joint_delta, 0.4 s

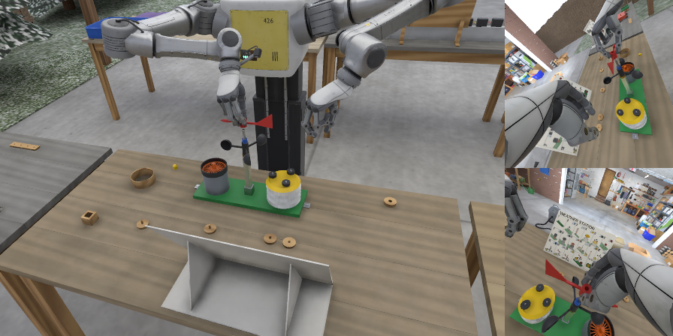R joints 89 39 -85 138 46 -87 126, 495 58 311, 0 24 -97, 100 1 0, 14, tips 16 34 134, 26 64 135, 7 64 135, -11 47 60. L joints 102 95 -106 131 106 -35 -10, 525 303 323, 0 0 -100, -56 83 0, 24, tips 15 -31 134, 25 -70 136, 7 -71 135, -11 -44 71. Torso joints 796. Base. Camera 1404 446 847, -75 -30 -59, -33 94 -7

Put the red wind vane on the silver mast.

R491499493496487506494486t501508498i499495498m500496498r500500500 L500500500500500500500499t500500500i500500500m500499500r500500500 B500500500
